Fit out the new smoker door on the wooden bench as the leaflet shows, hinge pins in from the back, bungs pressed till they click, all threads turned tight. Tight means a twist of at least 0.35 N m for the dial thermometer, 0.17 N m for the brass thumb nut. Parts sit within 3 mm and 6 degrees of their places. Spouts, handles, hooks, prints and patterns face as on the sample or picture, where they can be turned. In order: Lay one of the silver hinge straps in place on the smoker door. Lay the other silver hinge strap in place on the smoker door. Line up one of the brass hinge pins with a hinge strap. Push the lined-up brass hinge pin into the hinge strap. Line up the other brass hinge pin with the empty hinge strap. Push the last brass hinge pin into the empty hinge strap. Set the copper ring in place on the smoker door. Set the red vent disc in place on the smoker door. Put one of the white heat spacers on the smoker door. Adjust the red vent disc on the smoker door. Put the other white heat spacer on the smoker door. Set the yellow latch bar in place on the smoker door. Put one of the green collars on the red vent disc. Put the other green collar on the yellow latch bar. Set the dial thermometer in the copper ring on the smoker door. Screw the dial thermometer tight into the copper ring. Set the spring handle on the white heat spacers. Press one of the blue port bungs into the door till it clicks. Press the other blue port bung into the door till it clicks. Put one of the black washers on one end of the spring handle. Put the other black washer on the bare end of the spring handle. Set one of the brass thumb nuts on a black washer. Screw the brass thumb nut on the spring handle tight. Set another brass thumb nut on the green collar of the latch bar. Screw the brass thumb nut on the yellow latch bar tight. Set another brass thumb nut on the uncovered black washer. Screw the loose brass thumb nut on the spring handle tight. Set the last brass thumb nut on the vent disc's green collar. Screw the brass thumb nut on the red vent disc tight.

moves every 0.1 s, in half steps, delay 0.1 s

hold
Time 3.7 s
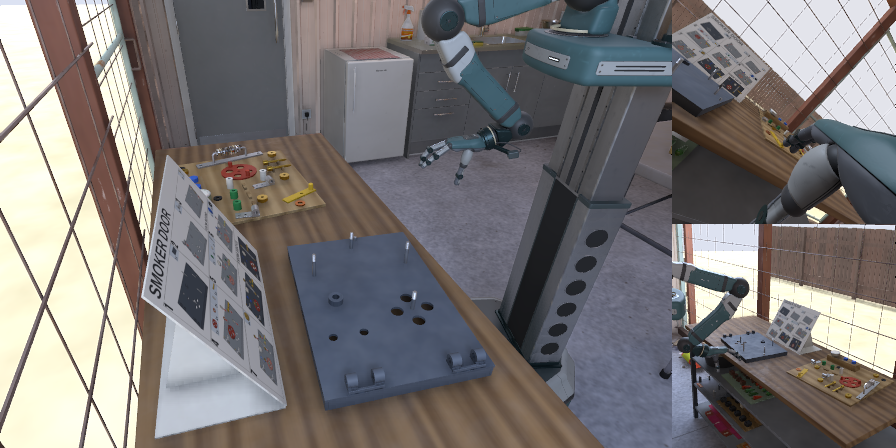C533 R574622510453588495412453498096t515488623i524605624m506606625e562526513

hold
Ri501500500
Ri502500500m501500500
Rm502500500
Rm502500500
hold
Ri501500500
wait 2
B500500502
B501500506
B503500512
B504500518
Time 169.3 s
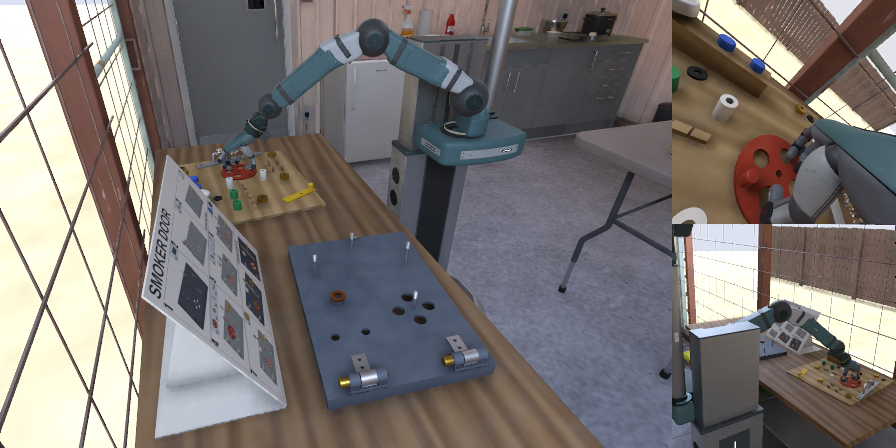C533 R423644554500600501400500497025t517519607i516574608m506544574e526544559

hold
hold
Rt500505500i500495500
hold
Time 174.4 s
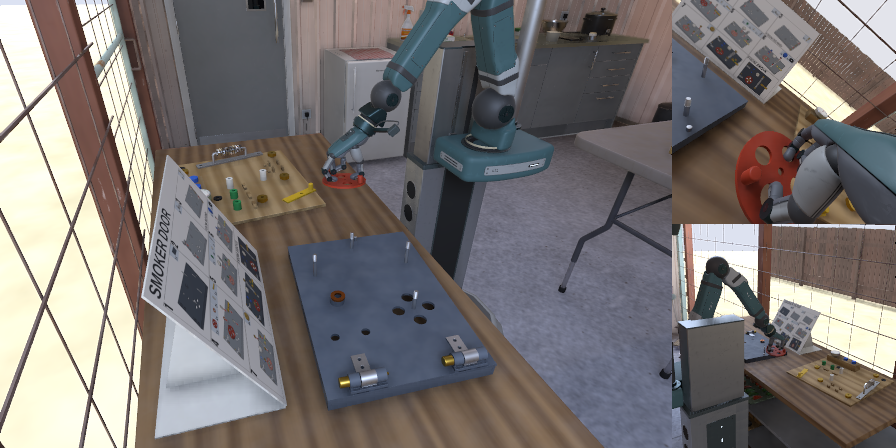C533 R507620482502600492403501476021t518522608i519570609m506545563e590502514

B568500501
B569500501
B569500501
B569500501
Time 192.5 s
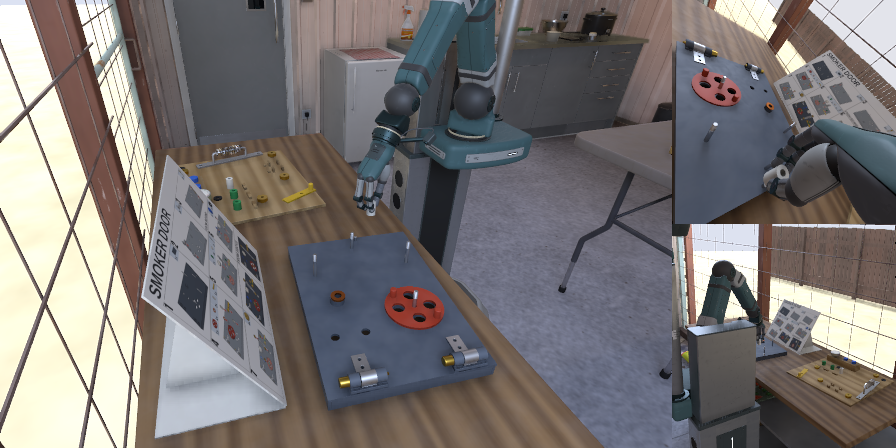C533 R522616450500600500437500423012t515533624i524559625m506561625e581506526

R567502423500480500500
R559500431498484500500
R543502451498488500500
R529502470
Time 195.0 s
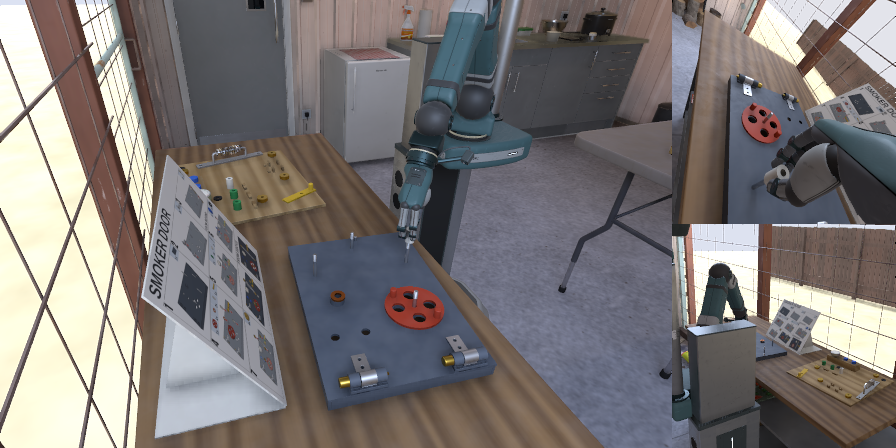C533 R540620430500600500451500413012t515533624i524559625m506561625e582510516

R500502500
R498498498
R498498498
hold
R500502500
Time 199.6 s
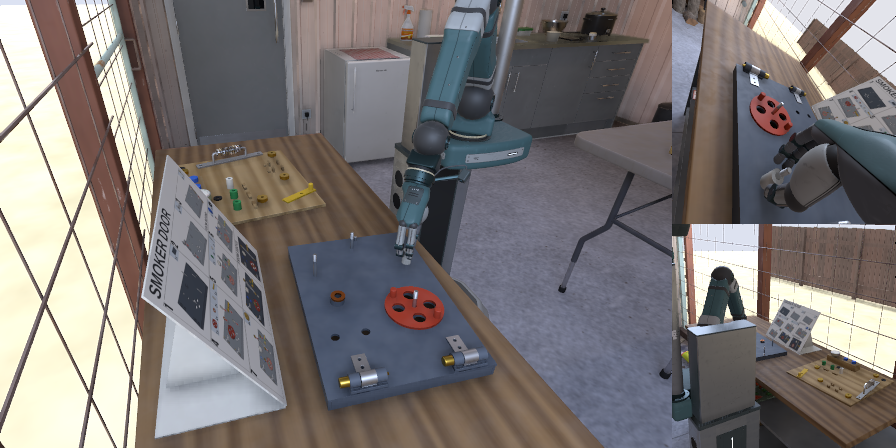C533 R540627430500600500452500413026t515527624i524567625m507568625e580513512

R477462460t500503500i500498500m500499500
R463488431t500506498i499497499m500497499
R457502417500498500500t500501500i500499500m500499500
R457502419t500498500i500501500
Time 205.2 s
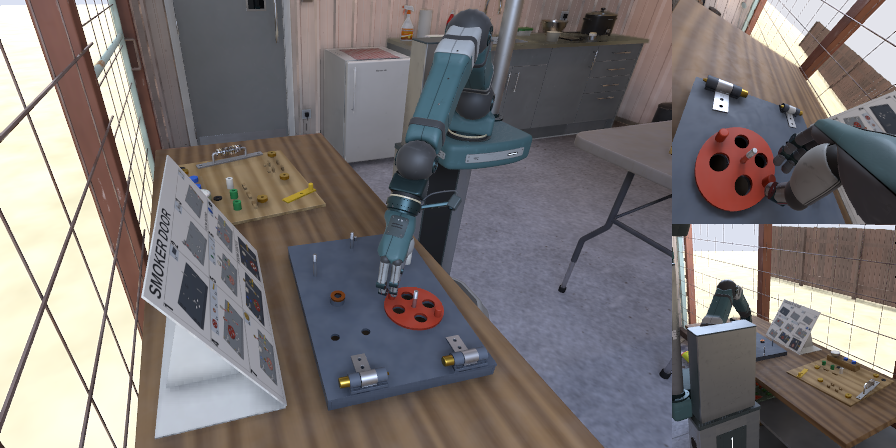C533 R527628399500600500454500411023t515528625i523565625m506566625e572531494

R500490500
hold
hold
hold
R494486508500502500500t500497500i500503500m500503500
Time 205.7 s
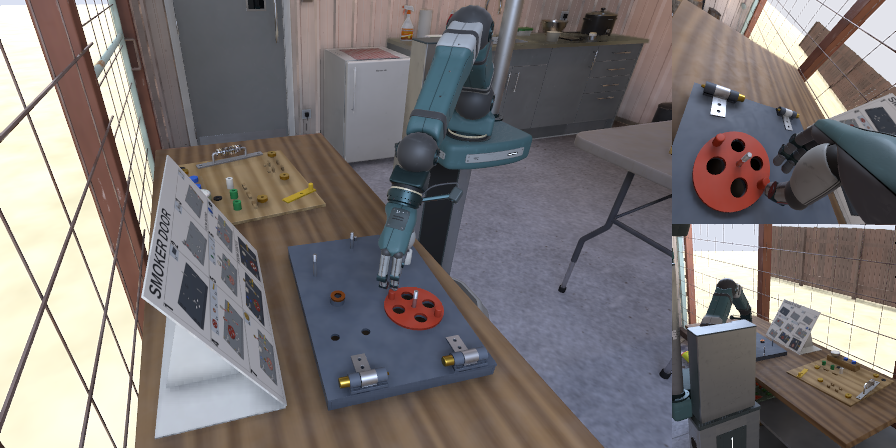C533 R527626399500600500454500411022t515528625i523565625m506566625e573530495

R484470522500504500500
R465468545500508500500
R447472565500512500500
R437484577500516500500
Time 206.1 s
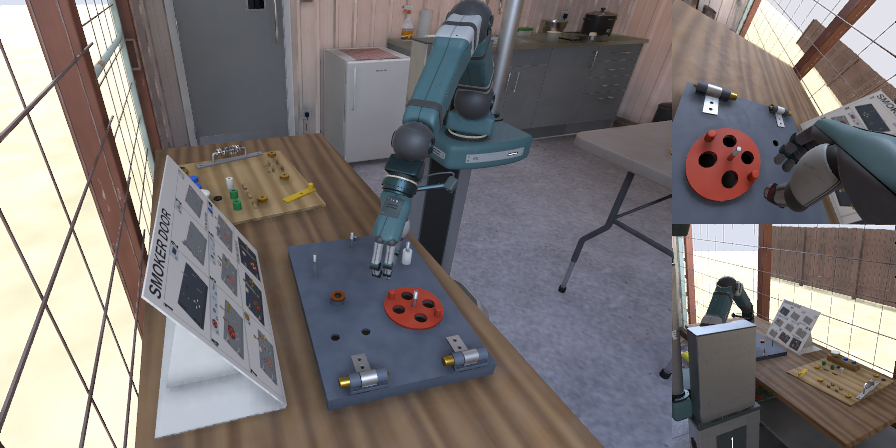C533 R521620406500600500449500414028t515525625i524568625m506569625e571524501

R433496581500518500500
R431500583500518500500
R431500583502518500500
R431500585502518500500
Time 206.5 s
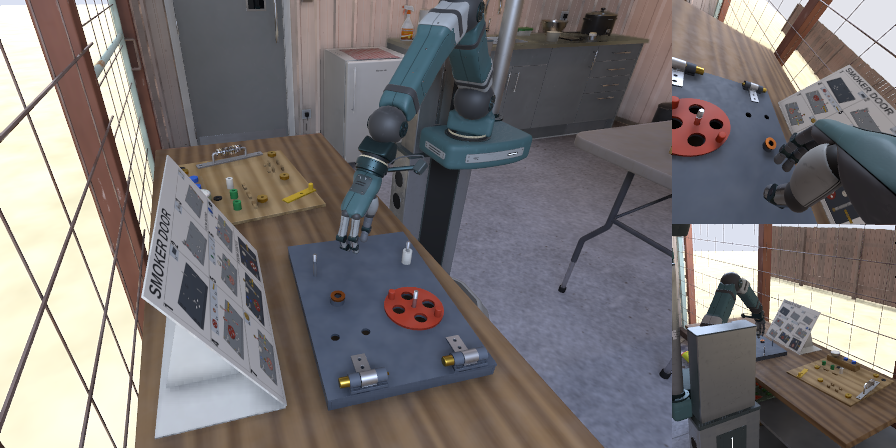C533 R507619424500600500438500421028t515525625i524568625m506569625e568520509

R429500585500518500500
R429500585500520500500
R429500583500520500500
R431500585500518500500
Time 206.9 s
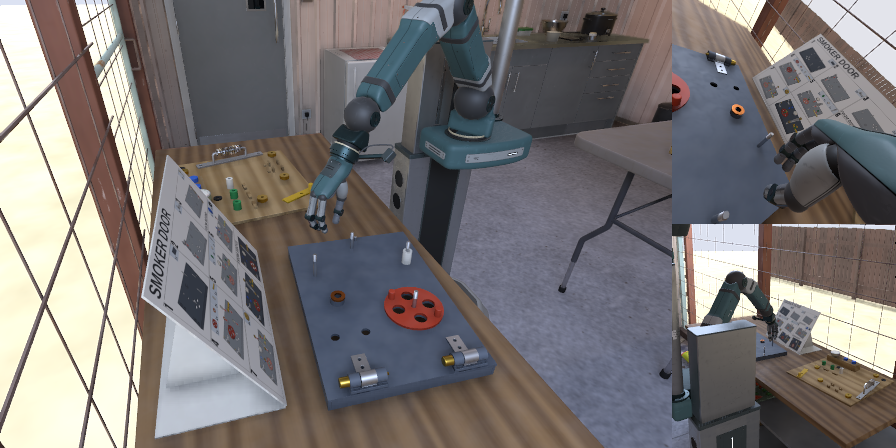C533 R492619442500600499427500431028t515525625i524568625m506569625e563518517

R431500585502518500500
R429500585502518500500
R429500585500520500500
R431500585500520500500
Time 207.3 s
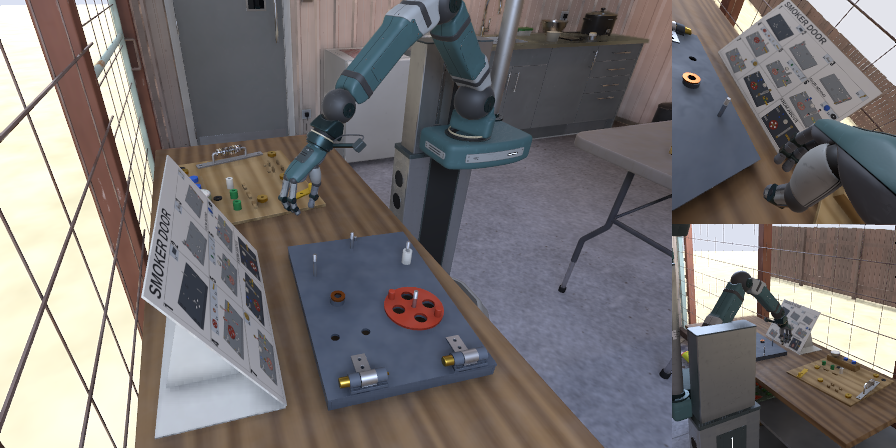C533 R477619460500600500418500443028t515525625i524568625m506569625e558518523

R432500587500518502500
R430500587500518502500
R431498585500518500500
R431500585500518500500
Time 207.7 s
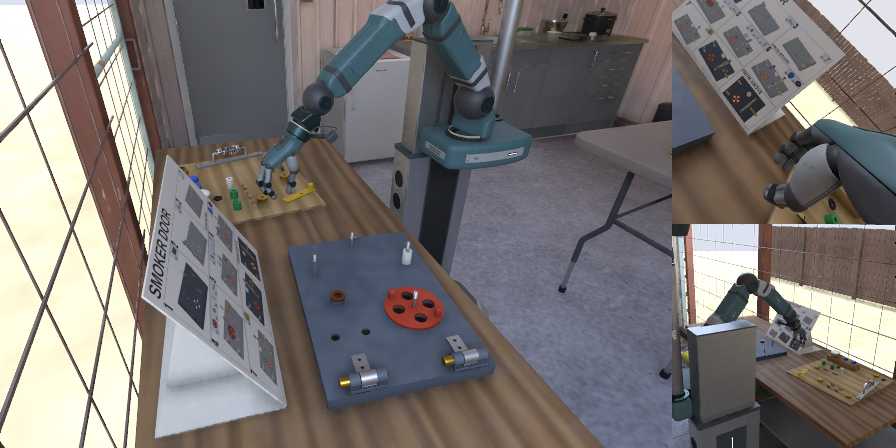C533 R462619478500600500411500455028t515525625i524568625m506569625e552520529

R430500587500518500500
R430500587500518500500
R433500585500516500500
R433502585500516502500
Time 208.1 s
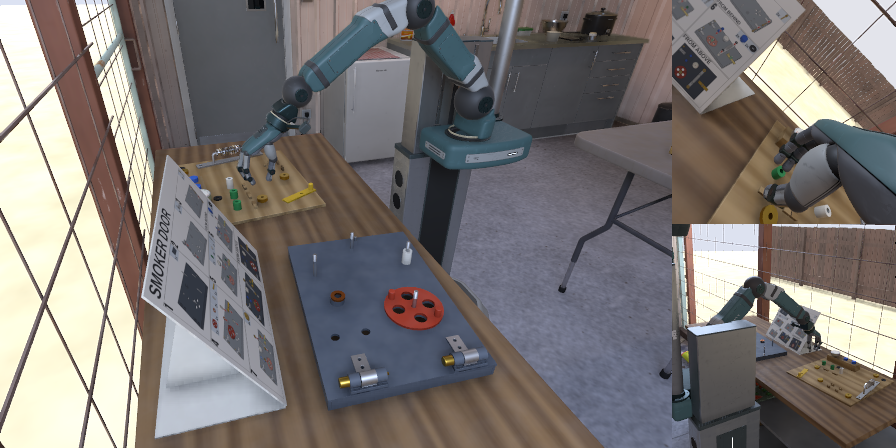C533 R447619496500600500405500468028t515525625i524568625m506569625e545524535

R433506585500516502500
R433508585500516500500
R433512583500514500500
R439516577500512502500
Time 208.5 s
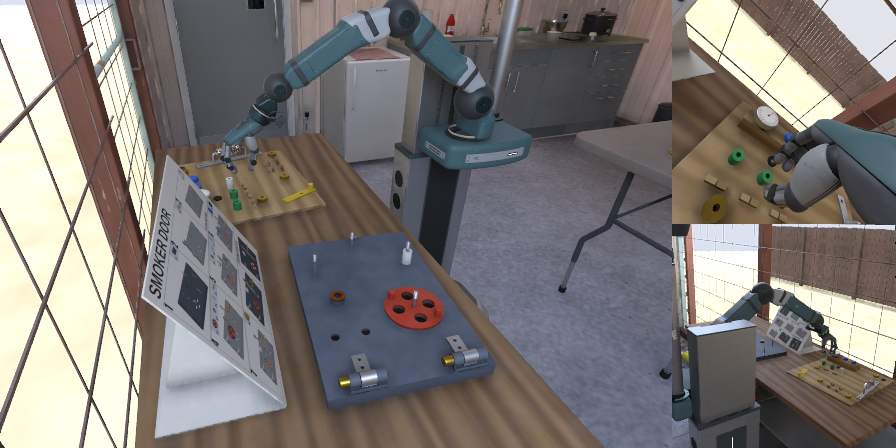C533 R434620512500600500402500479028t515525625i524568625m506569625e539529539

R447518569500512502500
R463514549500508500500
R477508530500504500500
R490502514500502502500
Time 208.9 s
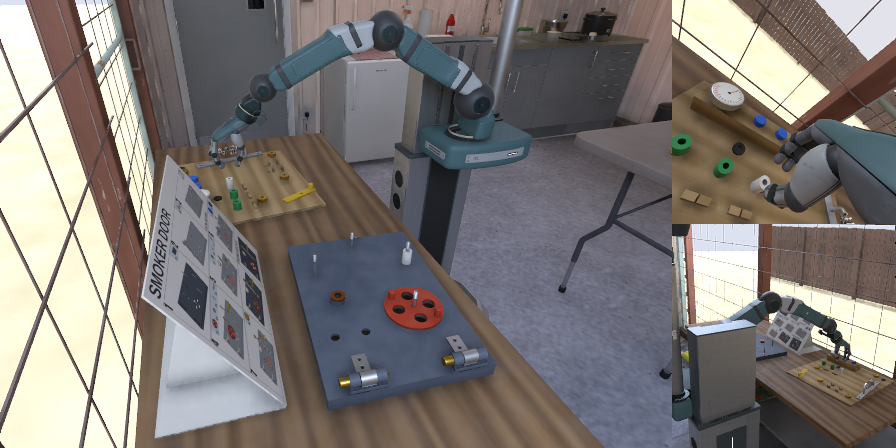C533 R423624526501600500401501487028t515525625i524568625m506569625e532538544

hold
hold
R500500502
hold
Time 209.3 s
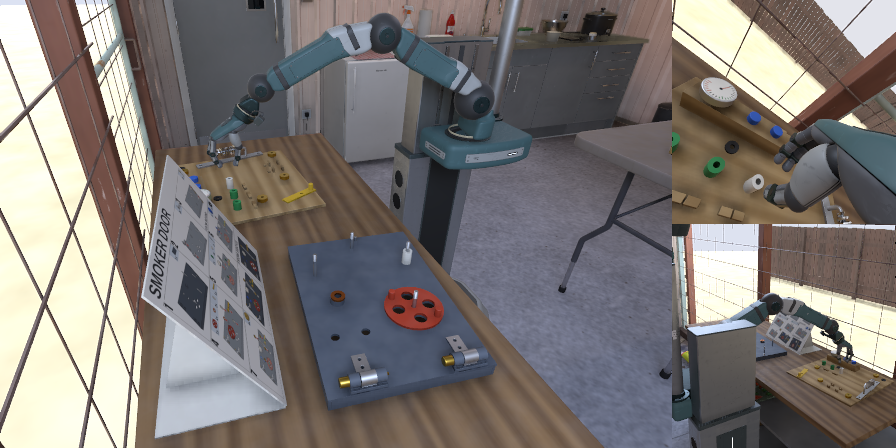C533 R421624528500600500401500488028t515525625i524568625m506569625e531539545

hold
R500516496
R500536494
R500552494
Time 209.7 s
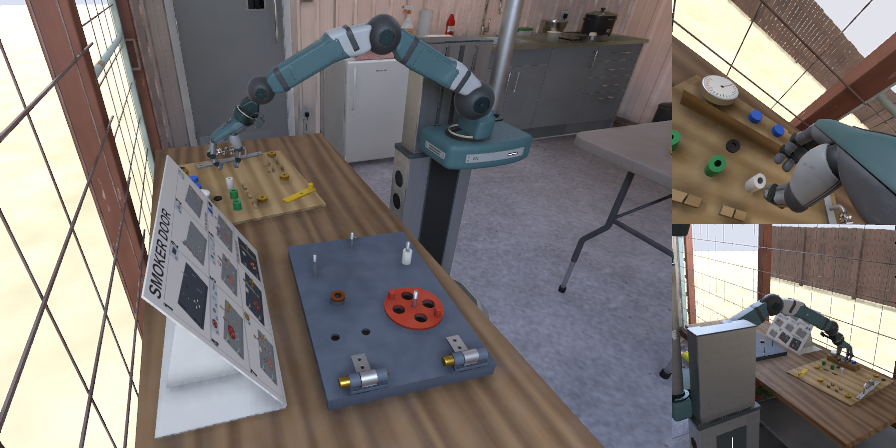C533 R421628527500600500401500488028t515525625i524568625m506569625e530540545

R502556494500498500500
R502544496
R502528498
R500512500500500500500
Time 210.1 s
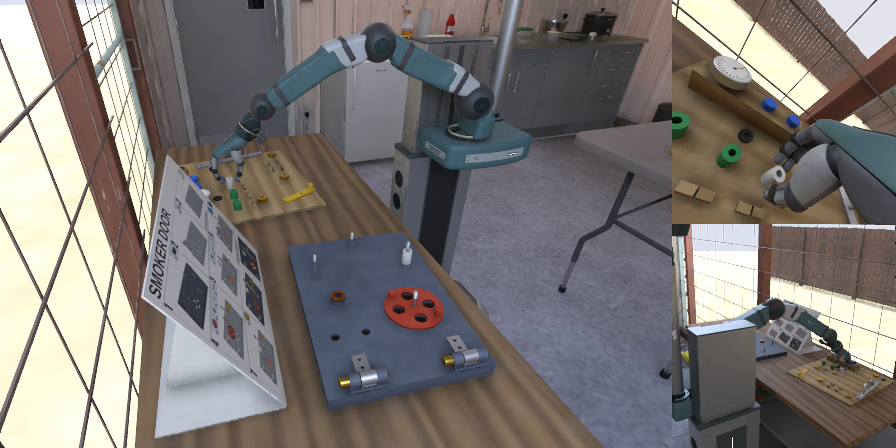C533 R421637527500600500401500487028t515525625i524568625m506569625e528544544

hold
hold
Rt500506500i500495500m500495500
hold
Rt500506500i500495500m500495500
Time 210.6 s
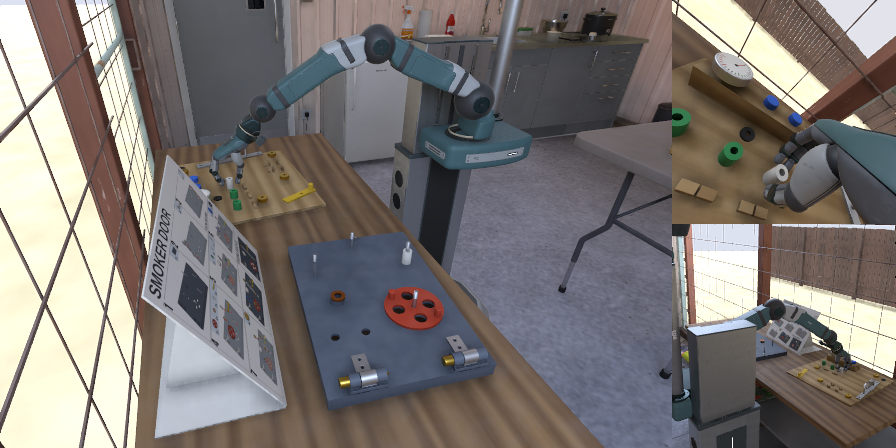C533 R421638527500600500401500487026t515526625i524567625m506568625e528545544

Rt500505500i500495500m500495500
Rt500505500i500495500m500495500
Rt500500499i500499500m500495500
Rt500503499i500499499m500499499
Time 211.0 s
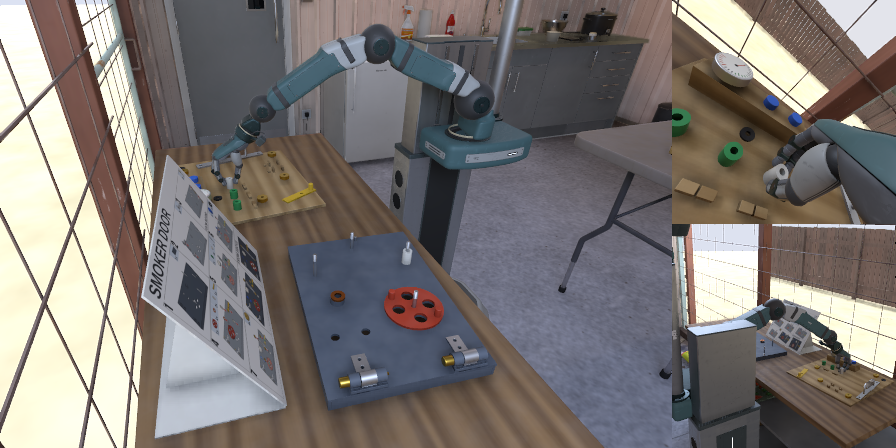C533 R421638527500600500401500487014t515532625i524561626m506561626e528545544

Rt501508498i499497499m500498498
Rt501510498
Rm500497499
Rt501507498i500495499
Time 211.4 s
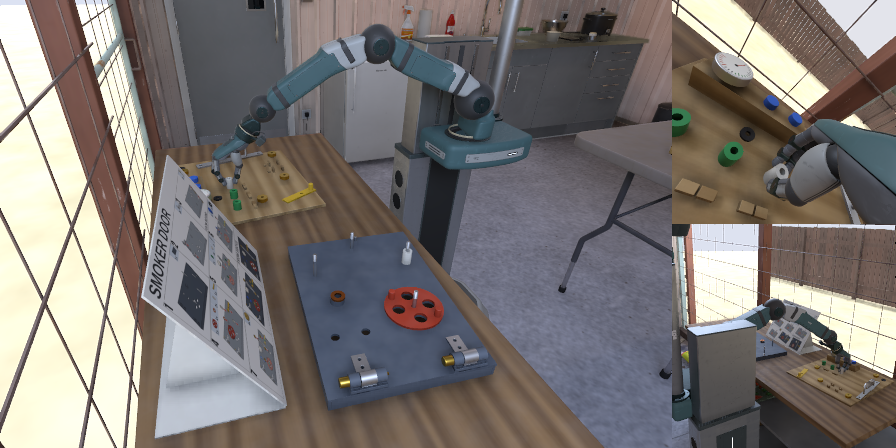C533 R421638527500600500401500487013t515533624i524561626m506561625e528545544

hold
Rm500496498
R500498500
R502490500
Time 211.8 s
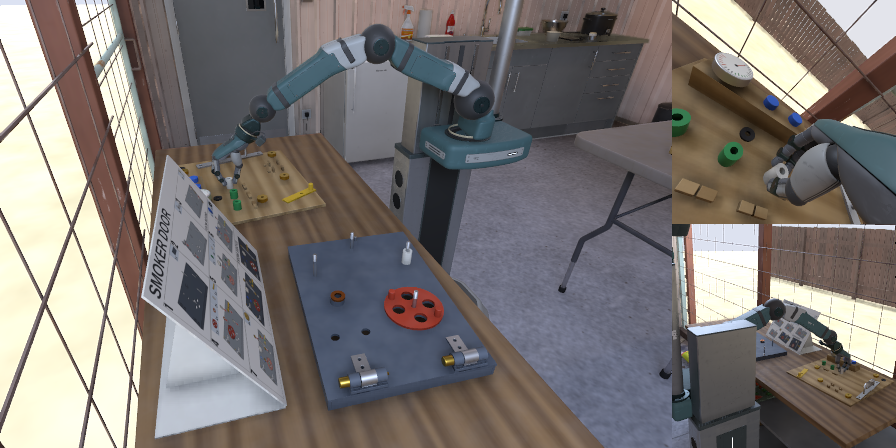C533 R421638527500600500401500487012t515533624i524561626m506561625e528545544

R502476500
R504452496t501508498m500497499
R508428488500498500500
R520416472500496500500
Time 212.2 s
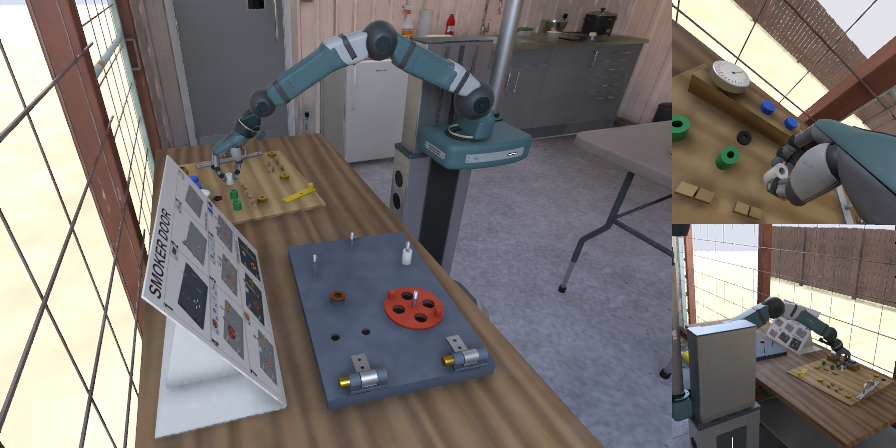C533 R422630526500600500401500487012t515533624i525561626m506560625e531539544

R531418457500492500500
R545446437500488500500
R557476421500486498500
R564494413500484498500i498495498
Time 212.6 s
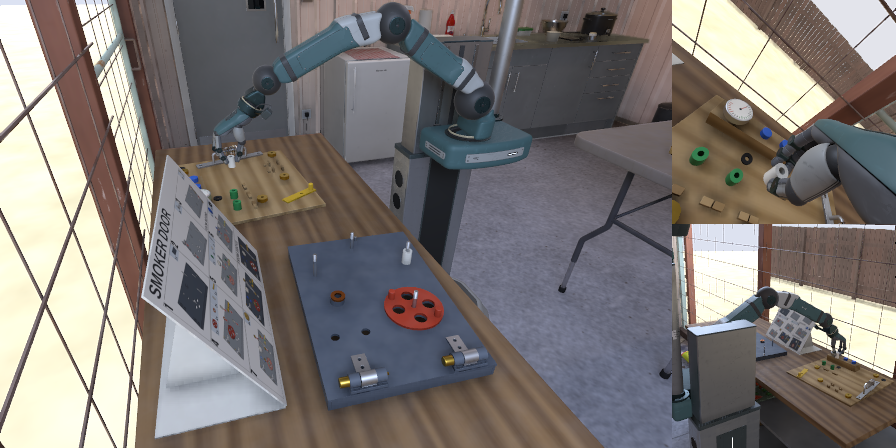C533 R429616517499600500402499481012t515533624i525561626m506560625e537531541

R564498411500484500500t501509497
R564500409500484500500t502510497i498494498m500496499
R564500409500482500500i499494498
R564500409500482500500
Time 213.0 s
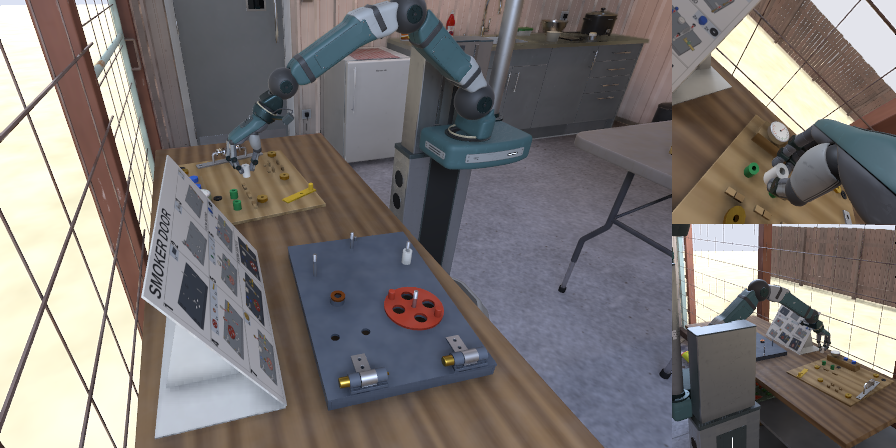C533 R444616496500600500405500468012t515534624i524561625m506560625e546523533

R564500409500482498500
R562500407500482498500t501510497
R560500407500482500500
R558500405500482500500
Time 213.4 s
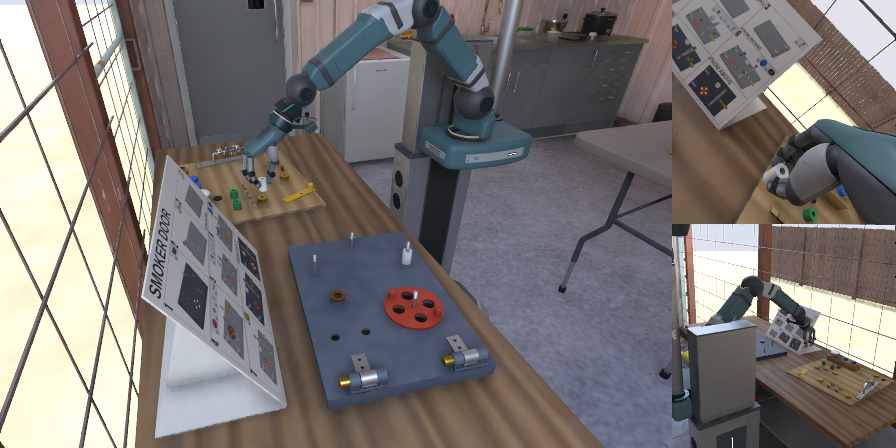C533 R458616476500600500411500455012t515534624i524561625m506560625e552521527

R558500403500482500500
R556500403500482500500
R554500403500482500500
R554500401500482500500
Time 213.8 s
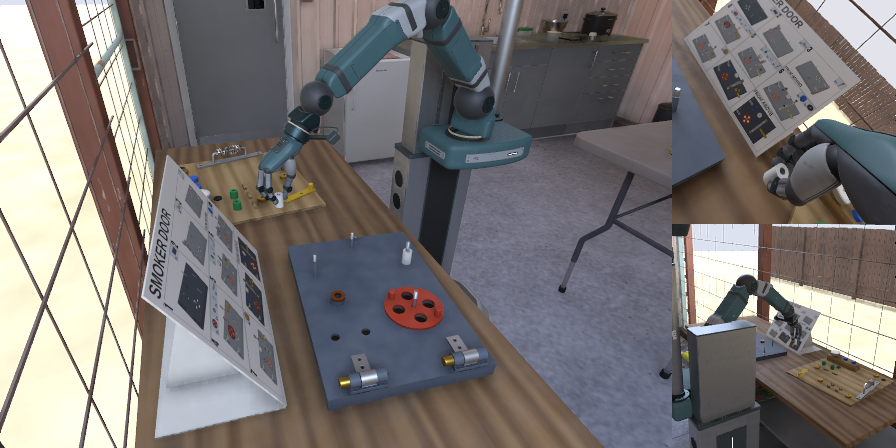C533 R469616456500600500418500442012t515534624i524561625m506560625e555522519

R554500401500482500500
R552500401500482500500
R552502403498484500500
R548502409498486500500
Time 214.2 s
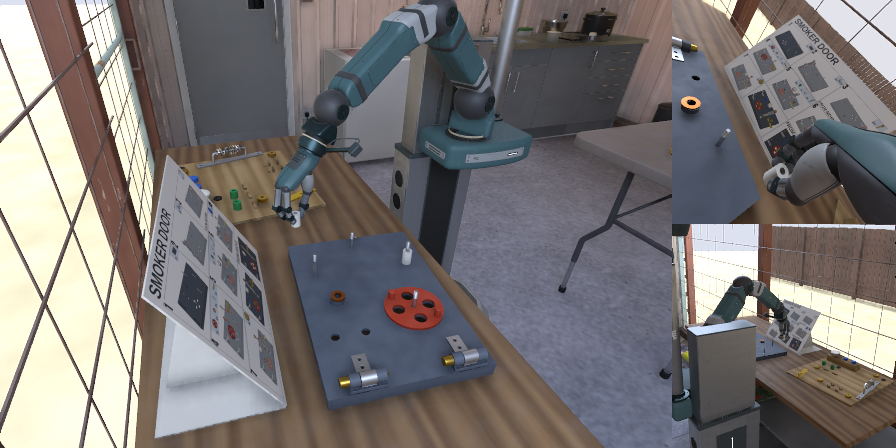C533 R481616434500600500427500431012t515534624i524561625m506560625e558526510

R543502421500486500500
R533500443500490500500
R521500464500494500500
R510500482
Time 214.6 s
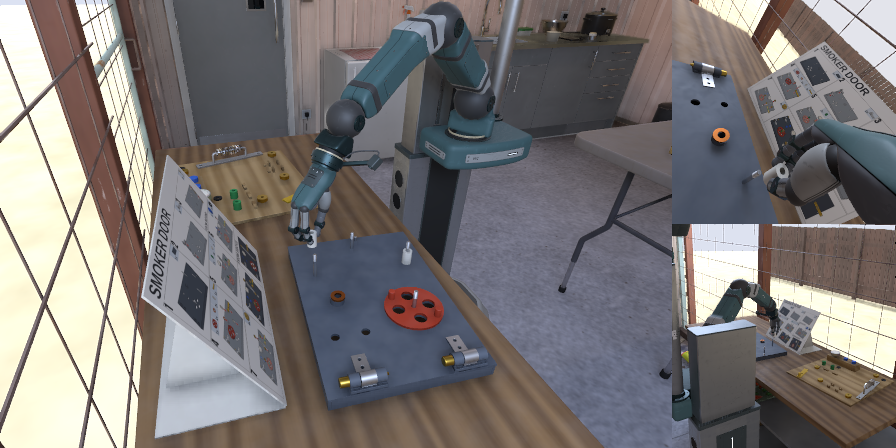C533 R488616420500600500433500426012t515534624i524561625m506560625e559529505

R504500494498500500500
hold
hold
R500508500
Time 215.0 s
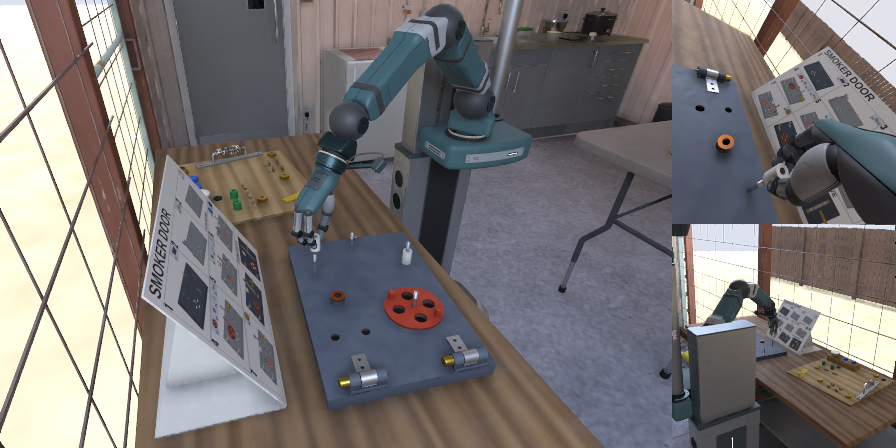C533 R489616418500600500434500425012t515534624i524561625m506560625e559530504

R498516500
R498518500
R500514500
R502512500
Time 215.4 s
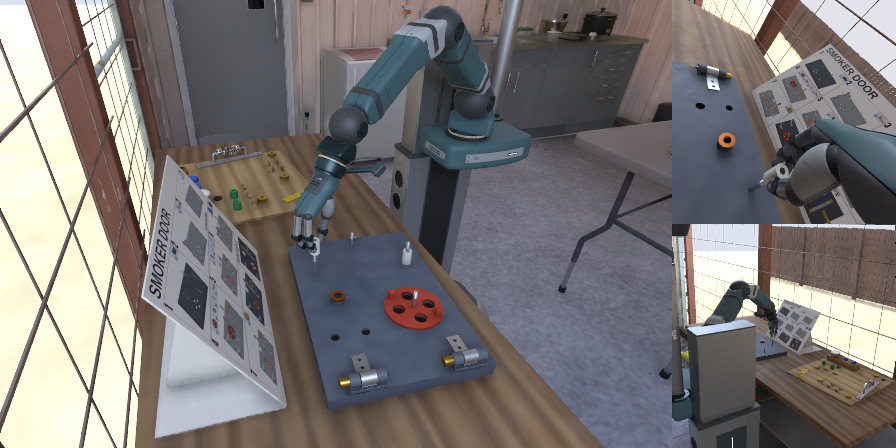C533 R489619418500600500434500425012t515534624i524561625m506560625e559531503

R500510500
R500506500
hold
hold
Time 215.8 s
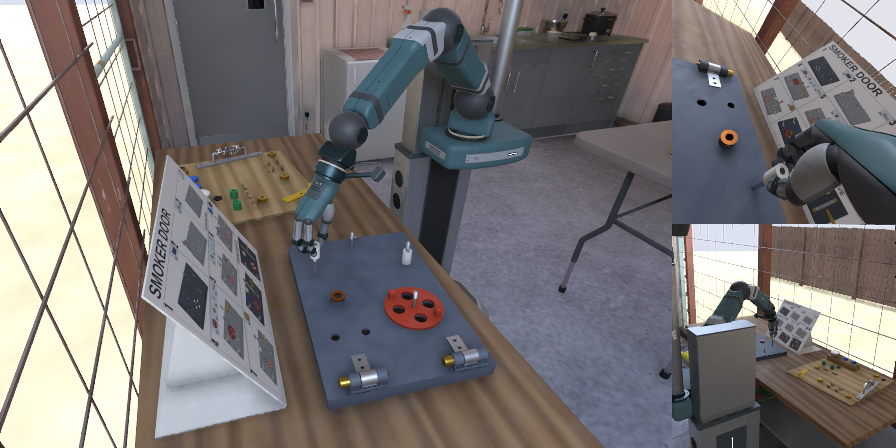C533 R489621418500600500434500425012t515534624i524561625m506560625e558532503

hold
R500510500
R500522500
R500532500
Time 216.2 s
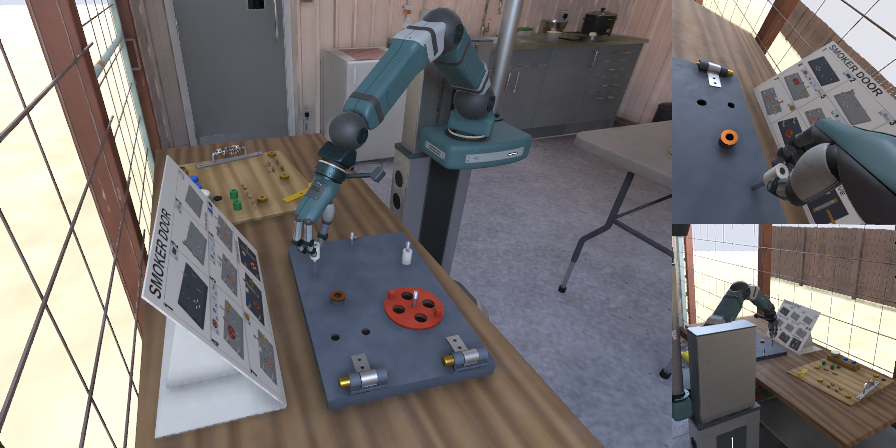C533 R489623418500600500434500425012t515534624i524561625m506560625e558533502

R500538500
R500538500t502508498
R500534500
R500526500
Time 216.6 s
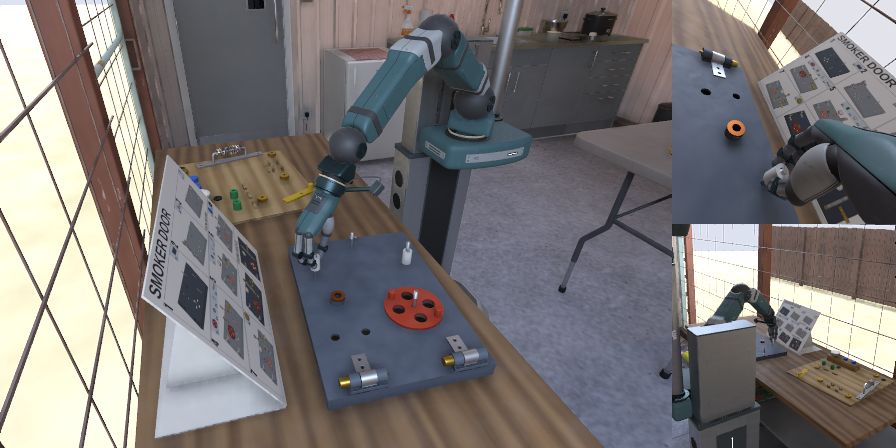C533 R489630418500600500434500425012t515533624i524561625m506560625e556536500

R500518500t502506498i499496499m500498499
R500508500t500502500i500499500m500499500
Rt500499500i500501500m500501500
Rt500497500i500503500m500504500
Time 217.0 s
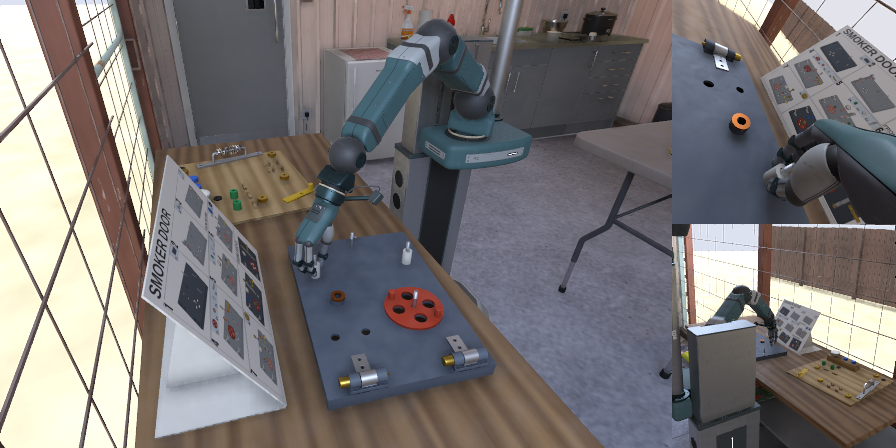C533 R489634418500600500434500425014t515532625i524561626m506560625e556537500

Rt500495500i500505500m500506500
Rt500493500i500508500m500508500
Rt500495500i500505500m500505500
R500500500t500498500i500502500m500502500
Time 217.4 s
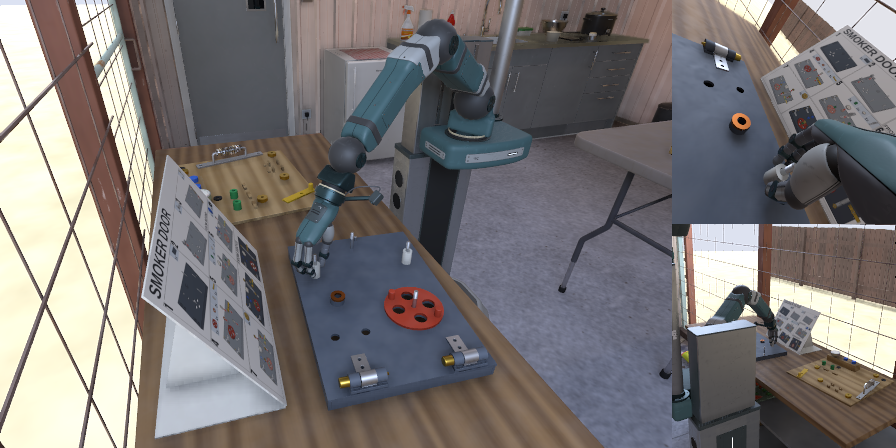C533 R489634418500600500434500425024t515528625i524566625m506566625e556537500

hold
hold
R500482500
R500460502t500502500i500499500m500499500
R500440510t501506499i500497499m500498499
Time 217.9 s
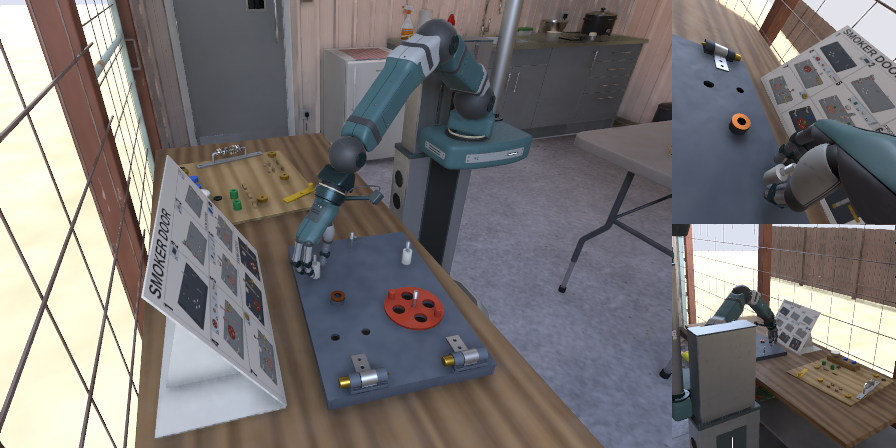C533 R489632418500600500434500425028t515525625i524568625m506568625e556537500

R500432524500502500500t500503500i500497500m500497500
R497448556500506500500t500504499m500498500
R492474588500512498500t500507498i499497499m500497499
R492492602500514498500t500499500i500499500m500499500
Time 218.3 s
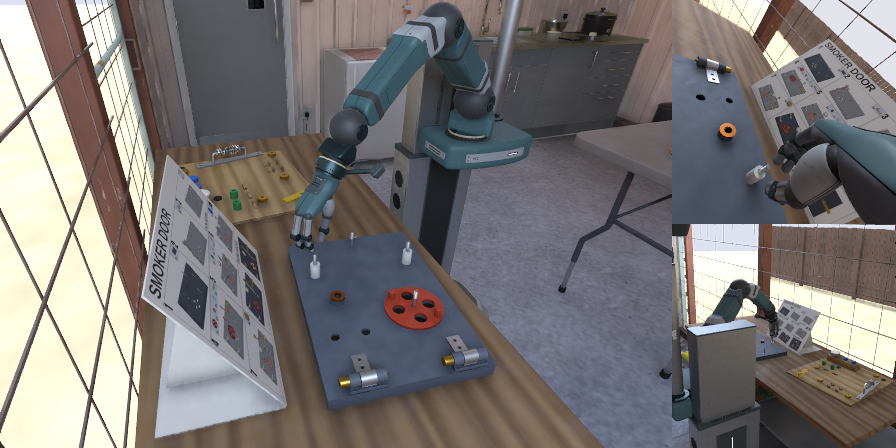C533 R488619427499600500431499427020t515530624i524565625m506566625e560525509

R492498604502514500500
R492500606502514500500
R492500606502514500500
R490500606502516500500
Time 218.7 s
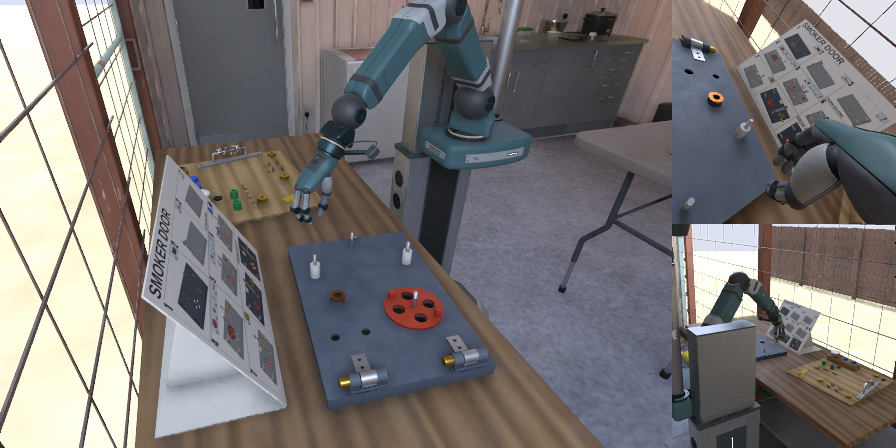C533 R487619447500600500425500434020t515529624i524565625m506565625e562518518

R490500606500518500500
R490500608500518500500
R490500608502518500500
R490500606502518498500
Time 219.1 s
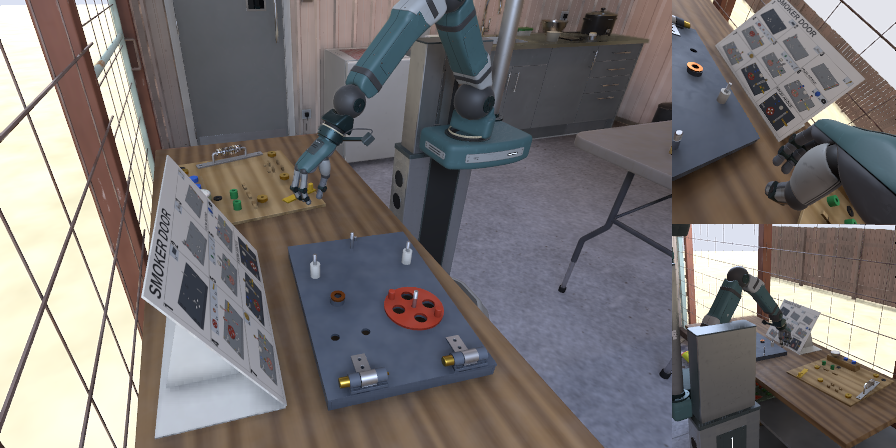C533 R486619473499600499416499446021t515529624i524565625m506565625e566510530

R490500608502520498500
R490502608502520500500
R490506608502520500500
R490512608502522500500
